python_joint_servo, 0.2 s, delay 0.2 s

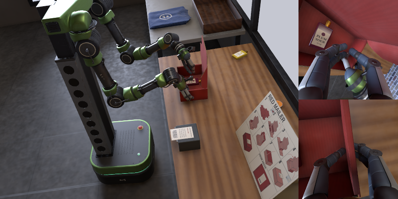R joints -4 3 110 32 -85 90, 567 -149 33, 44 -11 -89, -3 -99 11, 11, tips 0 -14 146, 12 13 147, -12 15 147. L joints -18 11 109 40 -63 135, 595 -42 141, 36 -34 -87, 40 -78 48, 4, tips 0 10 145, 12 -10 147, -12 -10 147. Torso joints 558. Base. Camera 518 -1466 1235, -11 74 -67, 99 2 -15
right.servo_j([-0.072, 0.044, 1.914, 0.553, -1.488, 1.574])
right.gripper.move(0.011)
right.move_thumb(0.000, -0.014, 0.146)
right.move_index(0.012, 0.013, 0.147)
right.move_middle(-0.012, 0.015, 0.147)
left.servo_j([-0.312, 0.198, 1.909, 0.690, -1.098, 2.361])
left.gripper.move(0.004)
left.move_thumb(0.000, 0.010, 0.145)
left.move_index(0.012, -0.010, 0.147)
left.move_middle(-0.012, -0.010, 0.147)
torso.move(0.558)
base.move(0.000, 0.000, 0.000)

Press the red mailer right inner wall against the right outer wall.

right.gripper.move(0.000)
right.move_thumb(0.000, -0.006, 0.143)
right.move_index(0.012, 0.009, 0.145)
right.move_middle(-0.012, 0.008, 0.145)
left.servo_j([-0.417, 0.284, 1.707, 0.683, -0.889, 2.488])
left.gripper.move(0.000)
left.move_thumb(0.000, 0.000, 0.142)
left.move_index(0.012, -0.002, 0.144)
left.move_middle(-0.012, -0.001, 0.144)
